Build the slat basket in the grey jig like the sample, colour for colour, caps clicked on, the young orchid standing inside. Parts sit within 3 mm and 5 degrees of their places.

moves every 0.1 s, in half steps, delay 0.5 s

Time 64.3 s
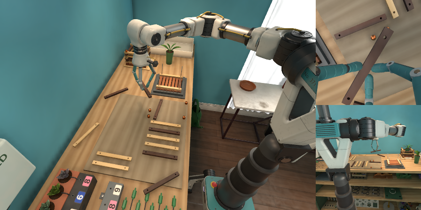C546 R483643424503600501407503463015t500482699i510507698m490507698e561578463

R543494618501538498500e560492528
R539498601501534498500e552488523
R530500578501526498500e536494515
R525502560501520498500i498495499e527498511
R517502540502514501500
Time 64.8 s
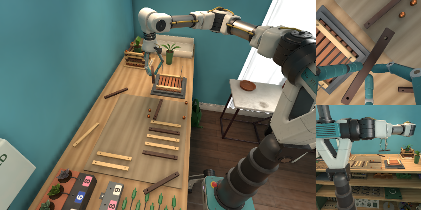C546 R494641452505600500400505493015t500482699i509507698m490507698e577576474

R512504525
R506502509
R503500502
hold
hold
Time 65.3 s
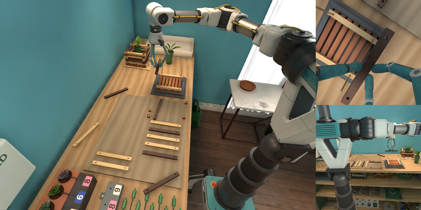C546 R501641471506600498401506515015t500482699i509507698m490507698e588575478

hold
R515506503498500499500
R524514507
R524520507
R515518503499500502500
R506514499
R502510497
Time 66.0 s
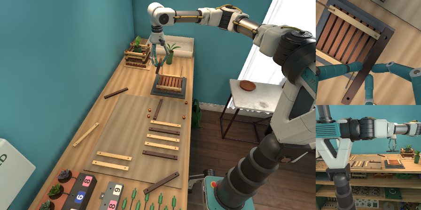C546 R502642474506600499402506517015t500482699i509507698m490507698e590575479

R502508497
R504508498
R502508497
R502506497
hold
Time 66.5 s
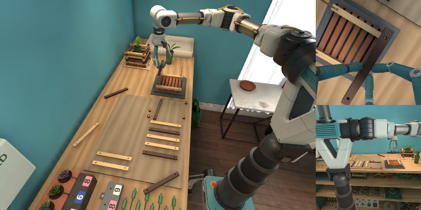C546 R505646475506600498402506517015t500482699i509507698m490507698e593575480

R502500497
hold
hold
hold
R501506498
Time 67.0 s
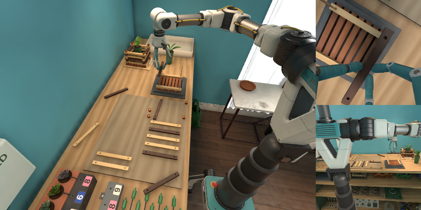C546 R505648475506600498402506517015t500482699i509507698m490507698e593576480

R501518498
R501534498
R502546497
R502558497
R502564497
R503560499
R501550498
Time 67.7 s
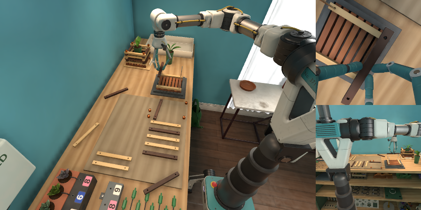C546 R505650475505600498402506517015t500482699i509507698m490507698e593576480

R502534497
R502524497
hold
hold
hold
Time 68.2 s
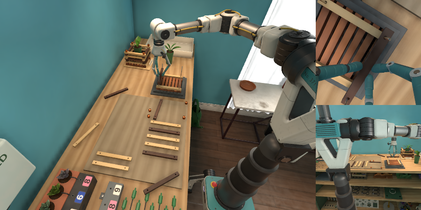C546 R505661475506600498402506517015t500482699i509507698m490507698e593580480

hold
R502498497t500503499i499498499m501498499
R502500497t500501500i500500501m500500501
Rt500499500i501500500m499501500
R502496497t500498500i502501500m498501500
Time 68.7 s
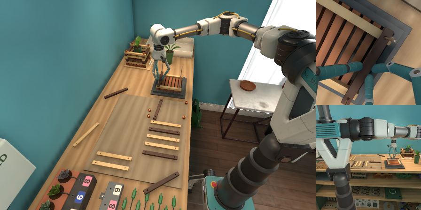C546 R505668475506600498402506517015t500482699i509507698m490507698e592582479

R501484498t500498500i503501500m497501500
R499468497t500497500i503501500m497501500
R497444493t500493500i510505500m491504500
R492424487502502501500t500495500m491504501e493478500
R476406472t500498500i508503501e477474494
R459398453502504501500m497501501
R443408428501504503500
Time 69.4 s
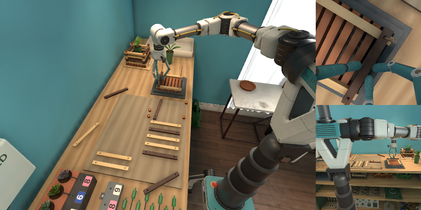C546 R505667475506600498402506517020t500479699i511509699m488509698e592582479

R436426409501504503500m499500500
R442452389501504503500
R453476377
R470500369501504503500
R488520367501504503500e458510477
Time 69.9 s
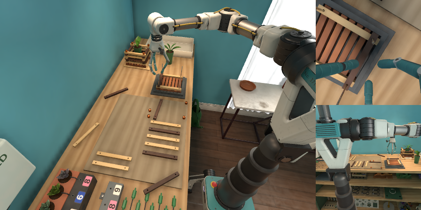C546 R500650470505600498402505519038t500474699i522513700m479513699e590577479

R510536370501504503500
R527548374501504503500
R544560385501504503500
R552568393501504503500
R555570411
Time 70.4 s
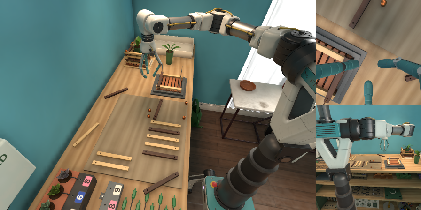C546 R489643449503600499402503521038t500474699i522513700m478513699e576577473

R551568431499502502500
R540560455499502502500
R529550471
R516538484
R508526491
